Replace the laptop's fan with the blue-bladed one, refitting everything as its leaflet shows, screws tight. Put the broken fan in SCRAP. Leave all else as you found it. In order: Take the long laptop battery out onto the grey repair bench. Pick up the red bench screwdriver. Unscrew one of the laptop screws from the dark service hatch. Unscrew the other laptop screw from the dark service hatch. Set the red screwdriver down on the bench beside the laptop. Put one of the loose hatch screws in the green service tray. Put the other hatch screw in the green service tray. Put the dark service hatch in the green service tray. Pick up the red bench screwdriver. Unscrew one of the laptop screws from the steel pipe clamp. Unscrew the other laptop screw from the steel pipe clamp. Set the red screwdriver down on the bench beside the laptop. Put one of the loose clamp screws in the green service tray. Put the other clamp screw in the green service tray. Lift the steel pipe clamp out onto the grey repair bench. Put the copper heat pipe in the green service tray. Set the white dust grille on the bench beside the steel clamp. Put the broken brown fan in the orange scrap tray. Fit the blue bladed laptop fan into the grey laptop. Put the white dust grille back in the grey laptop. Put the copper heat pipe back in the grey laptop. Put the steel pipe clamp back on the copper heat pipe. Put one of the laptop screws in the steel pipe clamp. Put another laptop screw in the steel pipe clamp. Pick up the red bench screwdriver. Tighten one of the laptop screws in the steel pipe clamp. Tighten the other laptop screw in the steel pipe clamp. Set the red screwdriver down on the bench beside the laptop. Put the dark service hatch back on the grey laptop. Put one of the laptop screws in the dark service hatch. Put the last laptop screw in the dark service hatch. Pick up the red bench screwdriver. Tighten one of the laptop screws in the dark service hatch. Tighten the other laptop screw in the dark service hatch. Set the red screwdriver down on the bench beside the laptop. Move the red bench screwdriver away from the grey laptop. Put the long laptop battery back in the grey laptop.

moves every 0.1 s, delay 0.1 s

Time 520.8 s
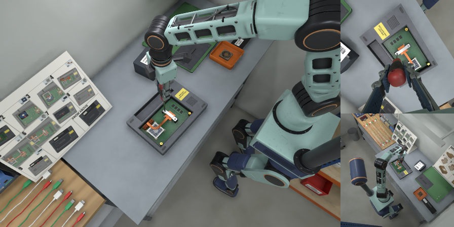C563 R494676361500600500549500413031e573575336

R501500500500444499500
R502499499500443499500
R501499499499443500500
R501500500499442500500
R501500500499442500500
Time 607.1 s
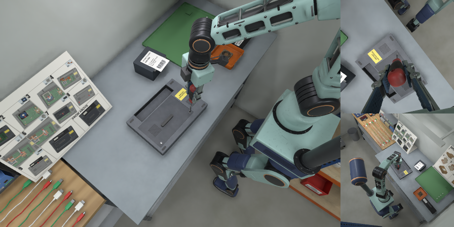C563 R521675357500600500546500411031e598565343

R500497500500454500500
R501499500499444500500
R501500500499443499500
R501500500500443500500
R500500500500444500500
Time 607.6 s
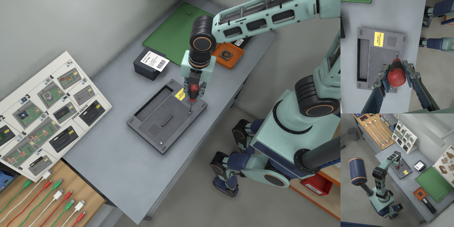C563 R521674357500600500598500480031e599565344

R501500500500442500500
R501500501500442500500
R501500501500443500500
R500499501500442499500
R500499501500443499500
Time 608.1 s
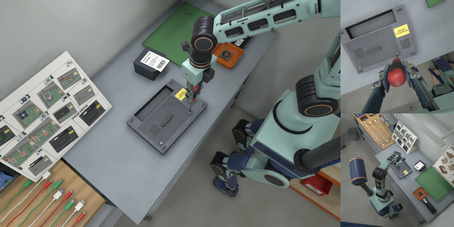C563 R522674358500600500564500577031e600565344

R500500501499442500500
R500500500499442500500
R500500500500442500500
R499500501500442500500
R500500501500442500500
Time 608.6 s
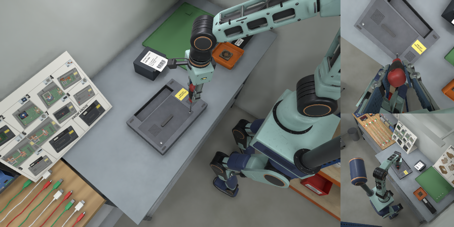C563 R522674358500600500463500593031e600565345

R499500501500442500500
R499500500500443500500
R499500500500443500500
R500500500500442500500
R500499500500443500500
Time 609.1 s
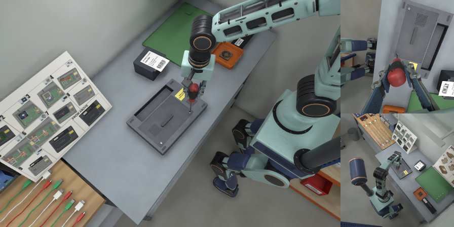C563 R521674358500600500400500510031e599565346

R499500500500447500500
R499503500500466500500
R500507500500491500500
R501505500500522500500
R501502500500546500500
